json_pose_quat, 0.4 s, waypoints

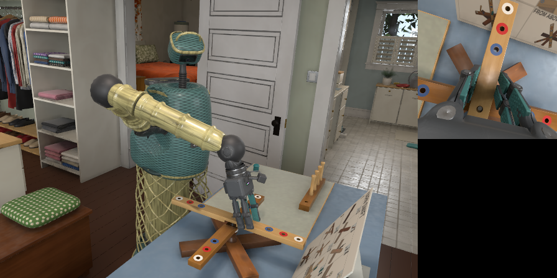R 884 -224 119, 30 15 -94, 46 -89 0, 40. Base. Camera 1556 -834 669, -79 53 -31, 54 84 5
{"arm": {"position": [0.884, -0.224, 0.119], "rotation": [0.038, -0.958, -0.232, -0.166], "gripper": 0.040}, "base": [0.000, 0.000, 0.000]}

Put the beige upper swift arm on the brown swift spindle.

{"arm": {"position": [0.884, -0.225, 0.100], "rotation": [0.038, -0.958, -0.232, -0.165], "gripper": 0.030}}
